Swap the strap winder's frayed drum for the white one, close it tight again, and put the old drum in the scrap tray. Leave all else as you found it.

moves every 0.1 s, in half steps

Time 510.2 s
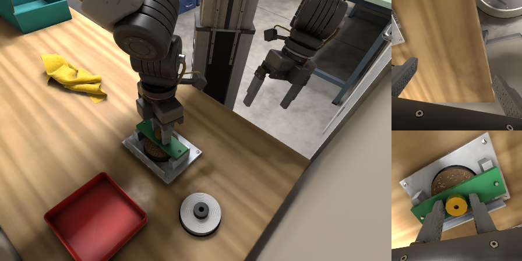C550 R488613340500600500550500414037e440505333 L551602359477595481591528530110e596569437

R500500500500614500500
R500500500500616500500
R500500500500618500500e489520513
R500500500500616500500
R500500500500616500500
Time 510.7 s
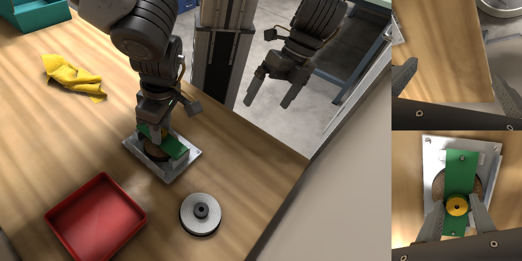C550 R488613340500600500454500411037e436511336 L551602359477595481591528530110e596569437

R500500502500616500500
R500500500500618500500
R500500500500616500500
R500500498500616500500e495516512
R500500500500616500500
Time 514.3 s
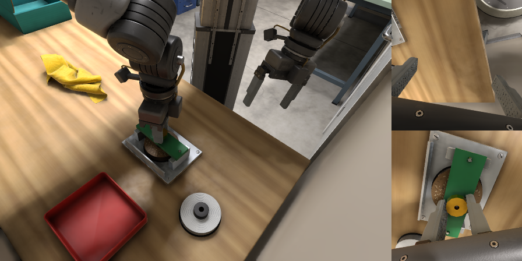C550 R488613340500600500512500599028e433517341 L551602359477595481591528530110e596569437

R502498500500386500500
R502498500500386500500
R502498500500386500500e512476483
R502498502500384500500
R502498502500386500500
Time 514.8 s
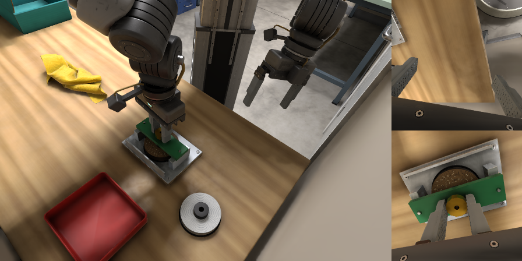C550 R488613340500600500423500564028e435512337 L551602359477595481591528530110e596569437

R502498502500388500500
R502498502500386500500e516476484
R502498502500386500500
R502498502500384500500
R500498502500386500500
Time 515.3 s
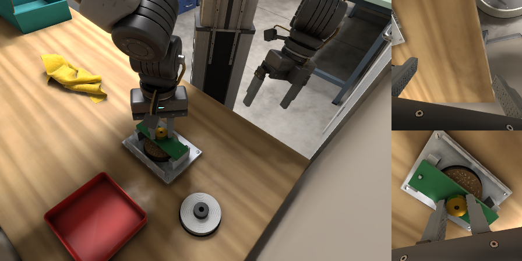C550 R488613339500600500404500472028e438507334 L551602359477595481591528530110e596569437

R500498502500384500500
R500498502500384500500e507492495
R500498502500386500500
R500498502500386500500e498502502
R500498502500386500500e498502502
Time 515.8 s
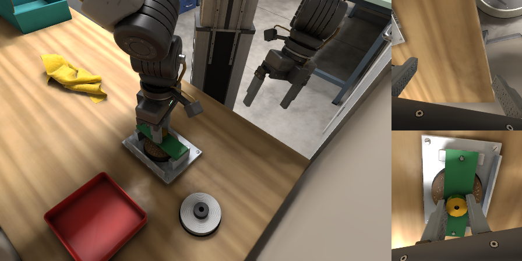C550 R488613340500600500472500404028e440504332 L551602359477595481591528530110e596569437

R500498502500386500500e494504503
R500498502500386500500
R500498500500390500500e496502502
R500498500500408500500
R500498500500436500510
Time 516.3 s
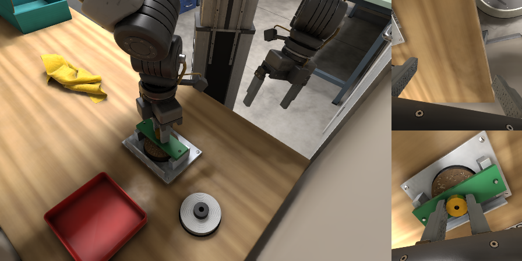C550 R488613340500600500557500418028e440505333 L551602359477595481591528530110e596570437

R500498500500484500509
R500498500500532500500
R500500500500576500500
R498500500500602500500
R500500500500614500500
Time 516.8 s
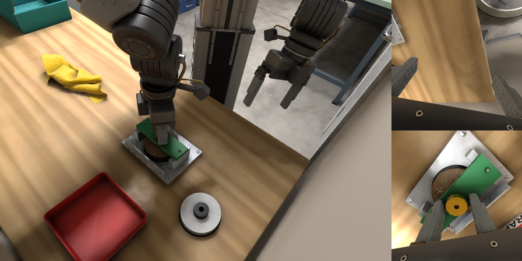C550 R488613340500600500513500401037e438507334 L551602359477595481591528530110e596570437

R500500502500618500500
R500500500500616500500
R500500500500616500500
R502500500500618500500
R500500500500616500500
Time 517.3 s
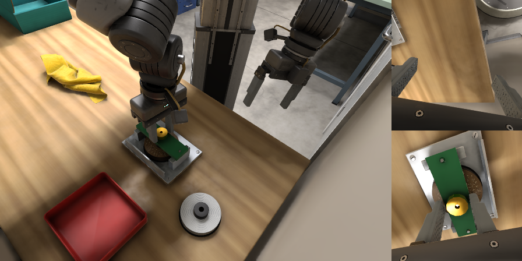C550 R488613340500600501422501437037e434513338 L551602359477595481591528530110e596570437

R500500500500616500500
R500500500500616502500e495516512
R500500500500616502500
R500500500500616500500
R500500500500616500500
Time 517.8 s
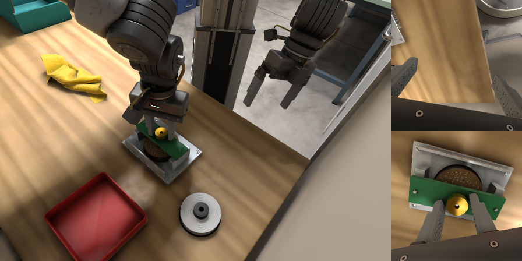C550 R488613340500600500406500533037e432518342 L551602359477595481591528530110e596569437

R500500500500616500500e495516512
R500500500500616500500
R500500502500618500500
R500500500500616500500e502502500
R502500500500616502500
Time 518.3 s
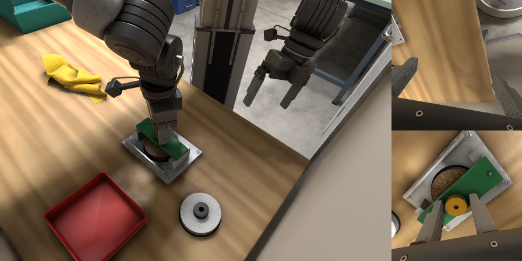C550 R488613340500600500478500597037e431522344 L551602359477595481591528530110e596569437

R502500498500618500500e504500498
R500500500500618500500e502498498
R498500500500618500500
R500500502500616500500e502498498
R500500502500616500500e500496496
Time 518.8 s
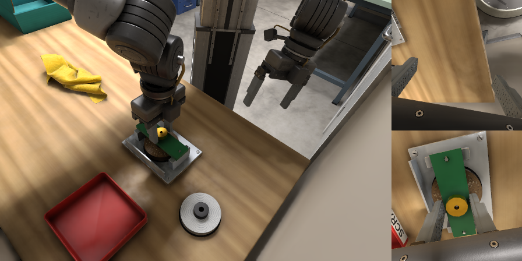C550 R488613340500600500571500571037e431522344 L551602359477595481591528530110e596569437

R502498500500614500500
R500500500500596500500
R500500500500570500500
R500500502500538500500
R500500500500514500500
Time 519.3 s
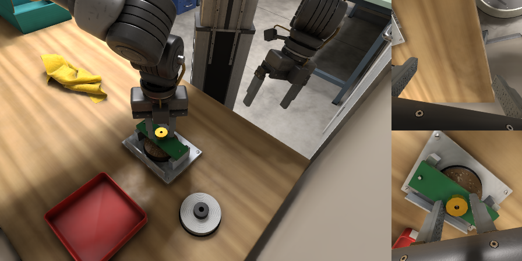C550 R488613340500600500599500516037e431523345 L551602359477595481591528530110e596570437

hold
R500500500500500500485
hold
hold
hold
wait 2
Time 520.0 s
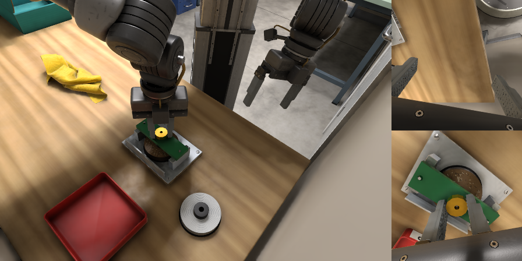C550 R488613340500600500599500515028e431524345 L551602359477595481591528530110e596570437

R500500500500478500490
R500500500500450500500e503486490
R500500500500420500500
R500500500500398500500
R500500500500386500500
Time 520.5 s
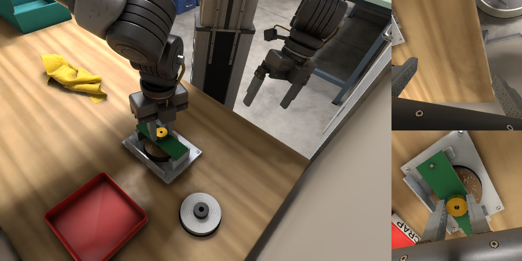C550 R488613340500600500580500560028e432521343 L551602359477595481591528530110e596569437

R502500500500384500500
R502500500500382500500e508478483
R502498500500384500500
R502498500500382500500
R502498500500382500500
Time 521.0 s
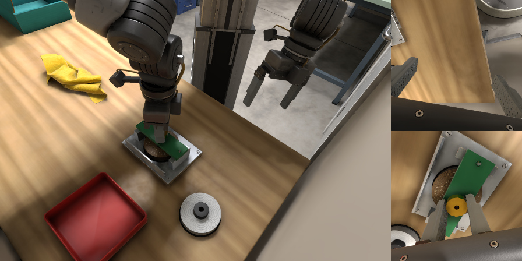C550 R488613340500600500491500600028e433516340 L551602359477595481591528530110e596570437

R502498500500382500500e512478485
R502498502500384500500
R502498502500382500500
R502498502500384500500
R502498502500384500500e514476483
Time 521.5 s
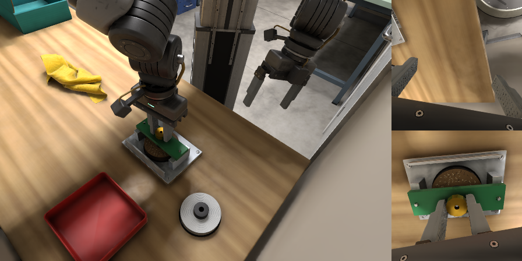C550 R488613339500600500411500545028e435511337 L551602359477595481591528530110e596569437

R502498502500382500500
R502498502500382500500
R502498502500382500500
R500498502500382500500e520476484
R500498502500382500500e513484489
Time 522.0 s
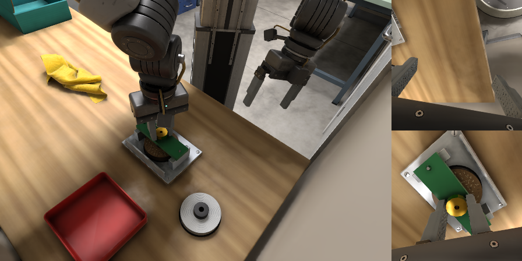C550 R488613339500600500415500448028e439505333 L551602359477595481591528530110e596569437

R500498502500382500500e507492495
R500498502500384500500e498502502
R500498502500384500500e500500500
R500498502500384500500e502498498
R500498502500382500500e500500500
